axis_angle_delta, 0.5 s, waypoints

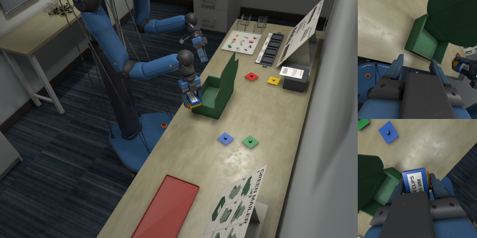R 511 -178 962, 18 -16 -97, -67 -74 0, 64. L 436 138 973, 50 -42 -76, 20 -80 57, 70. Base. Camera 969 -1069 1923, -36 58 -73, 89 44 -8

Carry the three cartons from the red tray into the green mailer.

right position: 2.3 13.4 -1.0; rotation: 0.00 0.01 1.00 33.8; gripper: 6.2
left position: 0.0 0.0 -0.1; gripper: 7.1
base: 0.0 0.0 0.0
